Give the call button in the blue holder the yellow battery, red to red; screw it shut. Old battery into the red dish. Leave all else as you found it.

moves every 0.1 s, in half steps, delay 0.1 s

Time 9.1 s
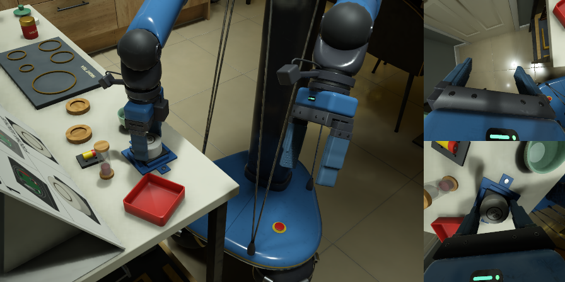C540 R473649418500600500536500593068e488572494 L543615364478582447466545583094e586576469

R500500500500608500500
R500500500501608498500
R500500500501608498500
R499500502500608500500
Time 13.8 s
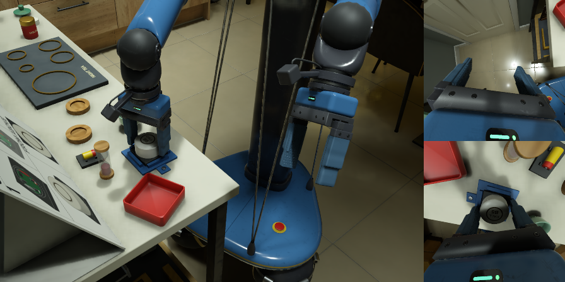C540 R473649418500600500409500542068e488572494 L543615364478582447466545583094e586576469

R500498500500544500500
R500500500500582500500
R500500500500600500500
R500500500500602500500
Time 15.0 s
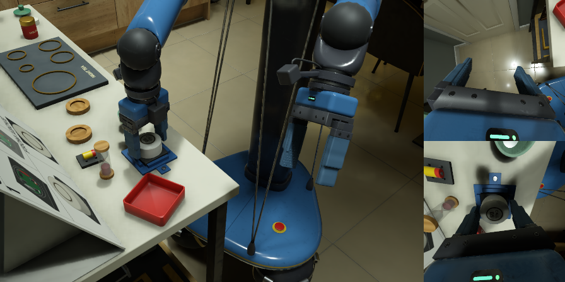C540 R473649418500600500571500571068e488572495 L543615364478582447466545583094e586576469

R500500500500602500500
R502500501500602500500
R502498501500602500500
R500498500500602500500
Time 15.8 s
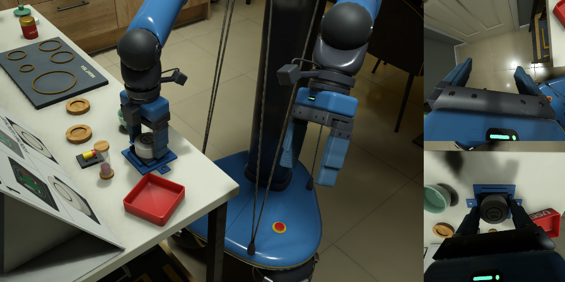C540 R473649418500600500570500429068e488572494 L543615364478582447466545583094e586576469

R499500502500602500500
R500498500500596500500
R500498500500558500500
R500500500500518500500
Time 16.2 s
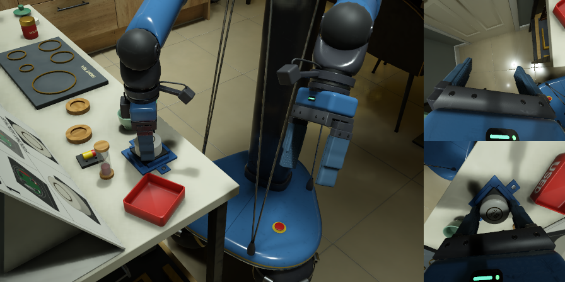C540 R473649418500600500501500400068e488572494 L543615364478582447466545583094e586576469

hold
R500500500500500500460
R500498500500500500460
R500498500500500500460
hold
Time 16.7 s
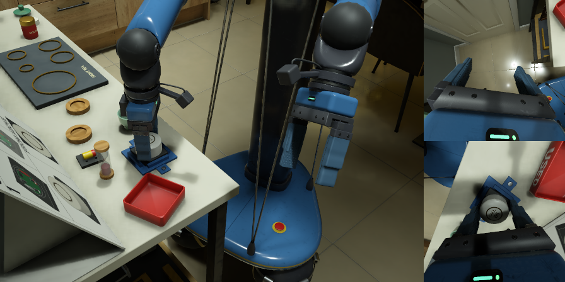C540 R473649418500600500492500400068e488572494 L543615364478582447466545583094e586576469

hold
hold
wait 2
R502500501500500500460
R500500500500500500490
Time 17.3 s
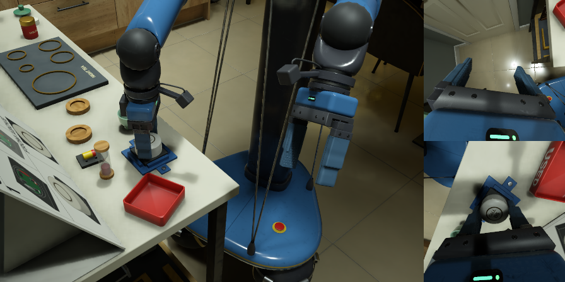C540 R473649418500600500492500400057e488572494 L543615364478582447466545583094e586576469

R500500500500500500490
R500500500500500500490
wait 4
R500500500500458500500
R500500500500416500500
R500500500500404500500
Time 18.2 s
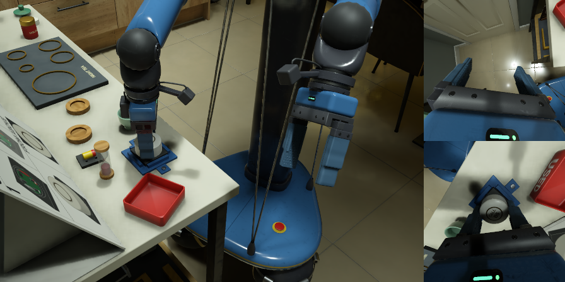C540 R473649418500600500515500401057e488572494 L543615364478582447466545583094e586576469

R500500500500402500500
R500500500500402500500
R500500500500402500500
R500500500500402500500
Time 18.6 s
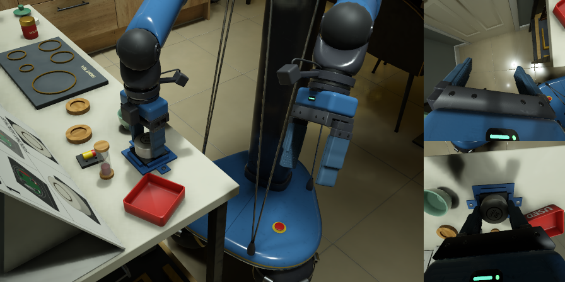C540 R473649418500600500579500438057e488572494 L543615364478582447466545583094e586576469

R500500500500404500500
R500500500498404499500
R500500500498402499500
R500500500500402500500
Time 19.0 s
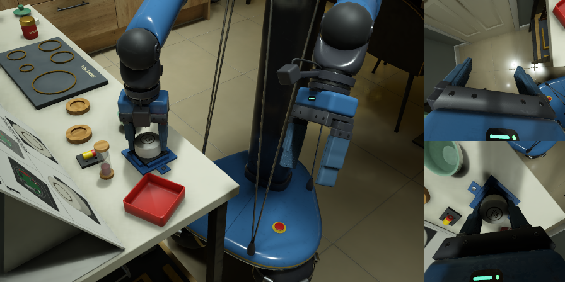C540 R473649418500600500600500509057e488572494 L543615364478582447466545583094e586576469

R500500500500402500500
R500500500500402500500
R500500500500404500500
R500500500498404499500
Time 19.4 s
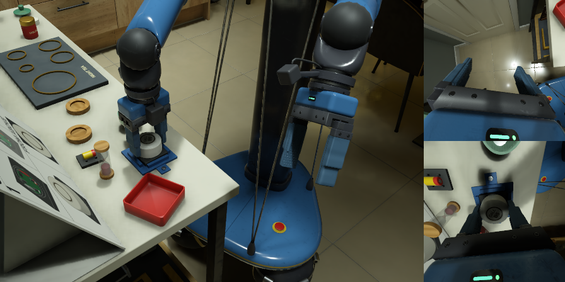C540 R473649418500600500566500575057e488572494 L543615364478582447466545583094e586576469

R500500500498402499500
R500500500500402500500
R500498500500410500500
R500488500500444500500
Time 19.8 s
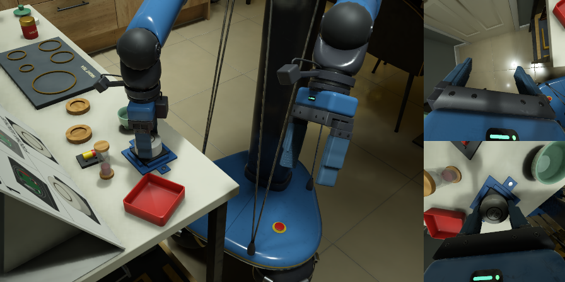C540 R473649418500600500498500600057e488572494 L543615364478582447466545583094e586576469

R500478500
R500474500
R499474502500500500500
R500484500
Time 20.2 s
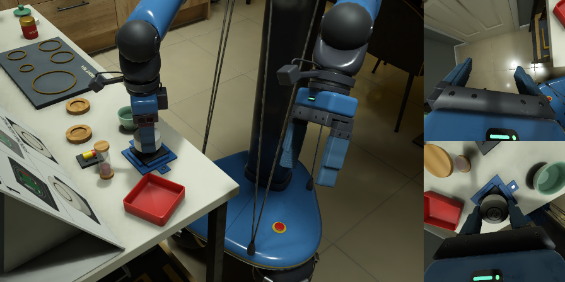C540 R473644418500600500482500598057e488572495 L543615364478582447466545583094e586576469

hold
R500500500
hold
hold
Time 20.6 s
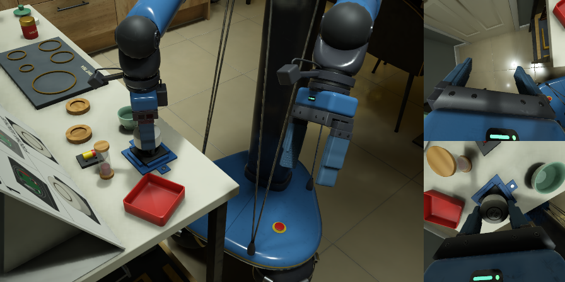C540 R473643418500600500482500598057e488572496 L543615364478582447466545583094e586576469

R506500496500510500500
R515500492500522500500
R527498486500542500500
R537500478500562500500
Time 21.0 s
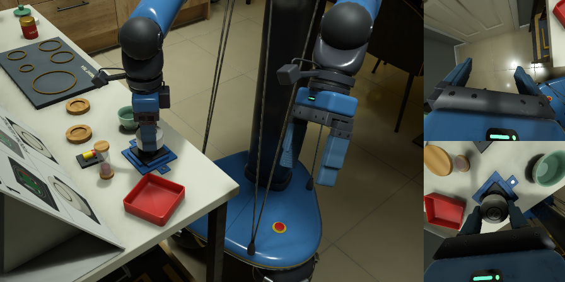C540 R475643417500600500495500600057e488572495 L543615364478582447466545583094e586576469

R547500472500578500500
R554500471500590500500
R558500468498594499500
R557504470498592499500
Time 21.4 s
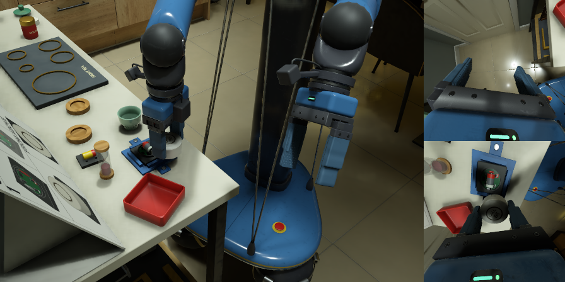C540 R486643411500600500555500584057e491571490 L543615364478582447466545583094e586576469

R554512471501588498500
R548524475501580498500
R530536484500552500500
R512542493498522499500
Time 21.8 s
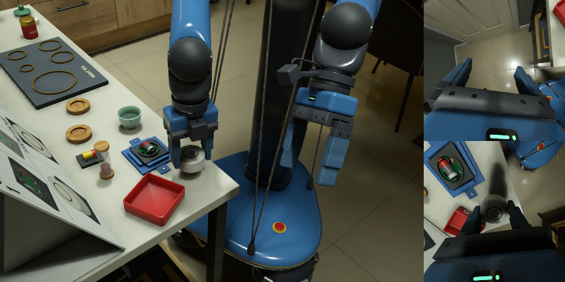C540 R498649404500600501594500534057e495567481 L543615364478582447466545583094e586576469

R504532497498506499500
R499520502500502500513
hold
hold
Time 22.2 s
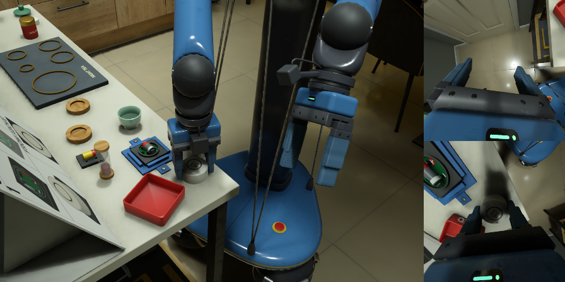C540 R498654404500600500595500530057e495565478 L543615364478582447466545583094e586576469

hold
hold
hold
R500500500
hold
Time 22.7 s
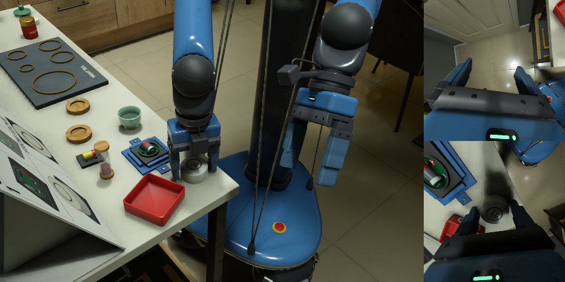C540 R498654404500600500595500530070e495565478 L543615364478582447466545583094e586576469

hold
R500486500
R500472500498502499500
R495456502496518498500
R488448507495536496460
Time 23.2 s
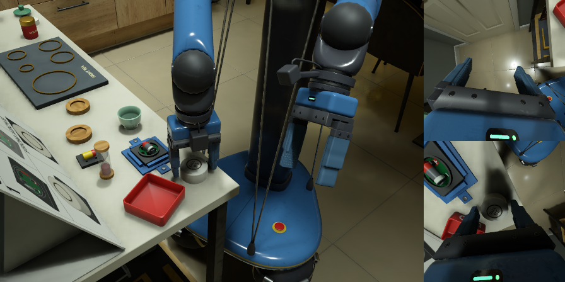C540 R498651404500600499595500530070e495566480 L543615364478582447466545583094e586576469

R481460511492562489460
R475480515491584482460
R473492514491592478500
R471496513494594477460
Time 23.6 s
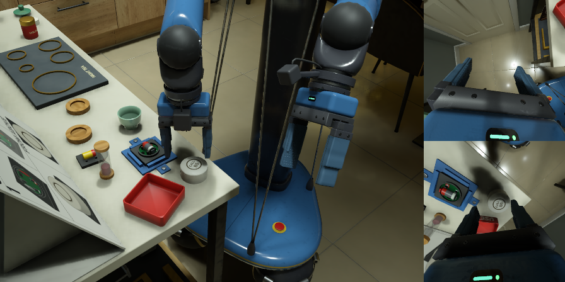C540 R494642406507599492599492485066e492571490 L543615364478582447466545583094e586576469

R472500515497594474500
R472502515498592472500
R472502515500590469500
R473500514502588465500
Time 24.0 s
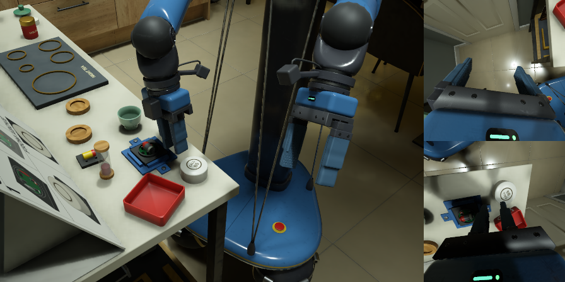C540 R488642409517597480561474425026e490573499 L543615364478582447466545583094e586576469

R471500513505588462500
R471500515506588461500
R472500515510586458500
R475500514510582456500
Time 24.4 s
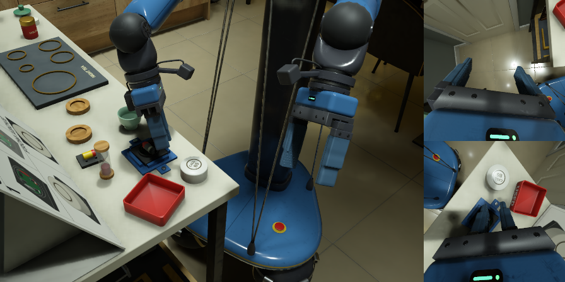C540 R481642412526591468491470405026e489575506 L543615364478582447466545583094e586576469

R476500513512576457500
R477500511511566459500
R482500509509546469500
R490500506507528481500
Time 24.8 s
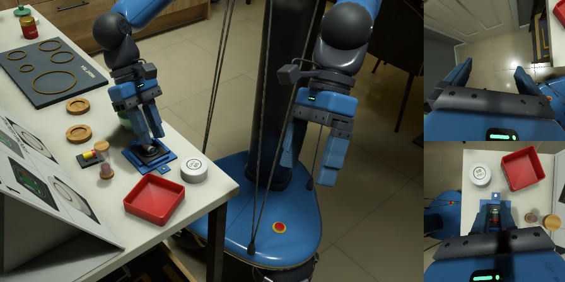C540 R476642415535584458432491427026e488576511 L543615364478582447466545583094e586576469

R496500503504514493500
R499500502501504498500
hold
hold
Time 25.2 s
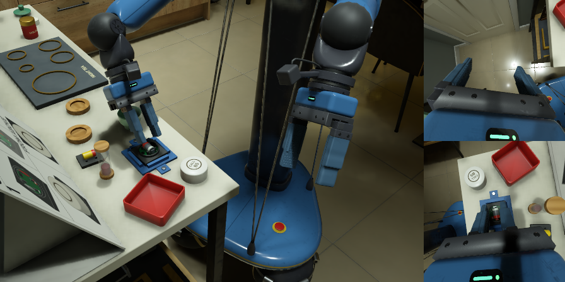C540 R474642416536582456423500437026e488576512 L543615364478582447466545583094e586576469

hold
R500506500
R500514500
R500522500
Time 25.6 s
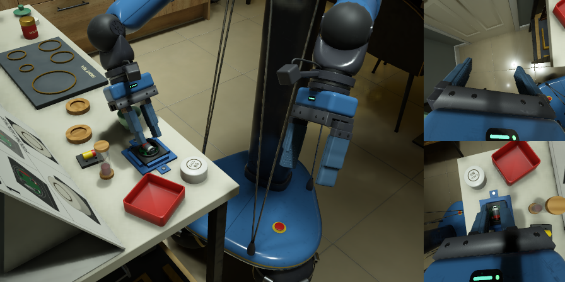C540 R474643416536582456423500436026e488576511 L543615364478582447466545583094e586576469

R500526500
R500520500
R500512500
hold
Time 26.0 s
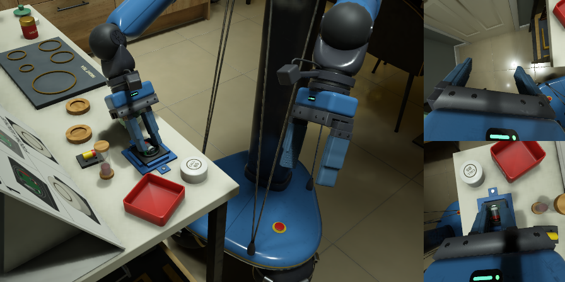C540 R474648416536582456423500436026e487575510 L543615364478582447466545583094e586576469

hold
R500500500500500500474
hold
hold
hold
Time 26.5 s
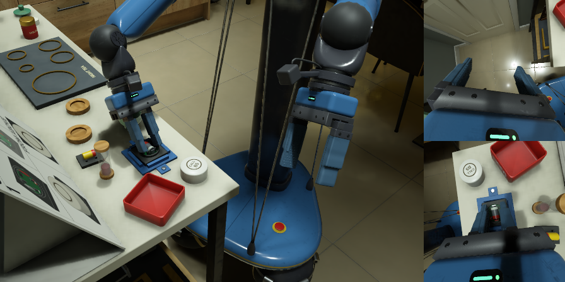C540 R474648416536582456423500436021e487575510 L543615364478582447466545583094e586576469

hold
hold
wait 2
R500484500
R501470494
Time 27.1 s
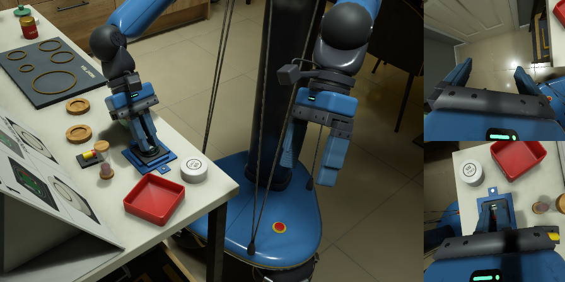C540 R474648416536582456423500436015e487575510 L543615364478582447466545583094e586576469

R509470464500504500500
R515474429500510500500
R517484406500512500500
R519496398500514500500
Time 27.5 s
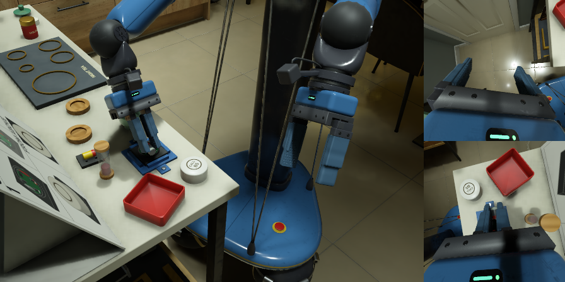C540 R477642405534582455420500440015e486575506 L543615364478582447466545582094e586576469

R518500400500514500500
R518498409499514502500
R515496434499510502500
R509498460500506500500
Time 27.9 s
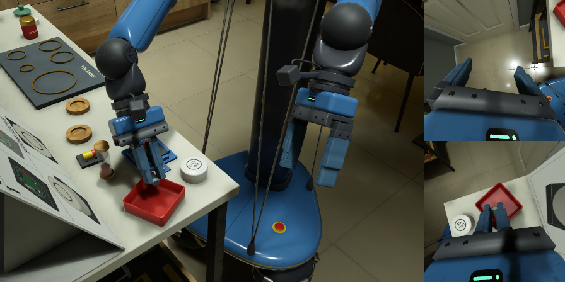C540 R481642384529583452414500448015e484569488 L543615364478582447466545583094e586576469

R503500481
hold
hold
R498510504
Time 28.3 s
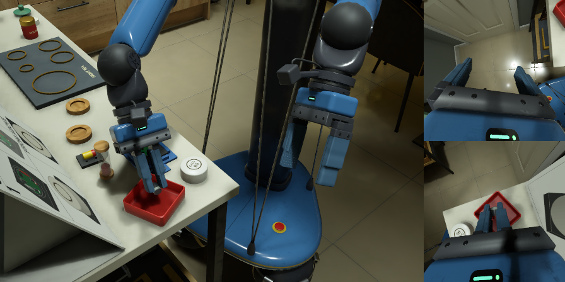C540 R482642380528583451413500450015e483567482 L543615364478582447466545583094e586576469

R496522503
R496534503
R499540502
R499532502
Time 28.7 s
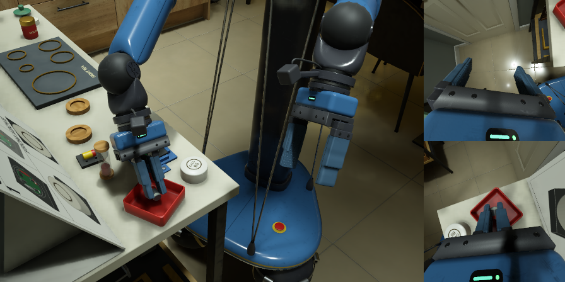C540 R481648381529582451413500450015e483566480 L543615364478582447466545583094e586576469

R499520502499500502511
hold
R500500500
hold
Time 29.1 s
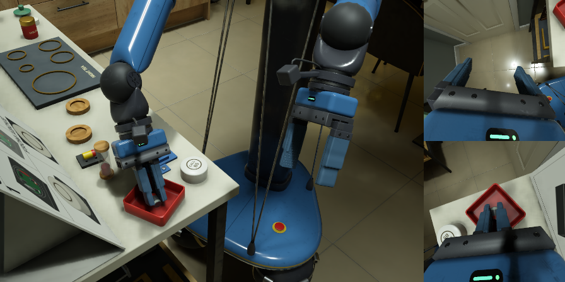C540 R481652381528582451413500450015e482564478 L543615364478582447466545583094e586576469

hold
hold
hold
hold
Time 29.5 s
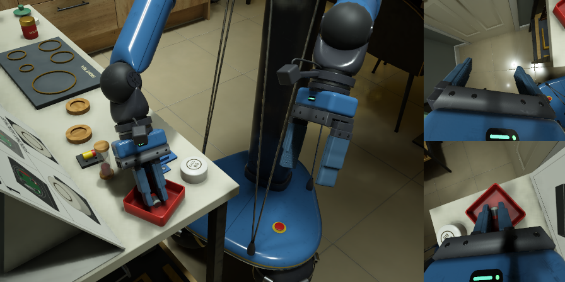C540 R481652381528582451413500450025e482564477 L543615364478582447466545583094e586576469

hold
hold
R500486500
R500468500
R498442504497492505500
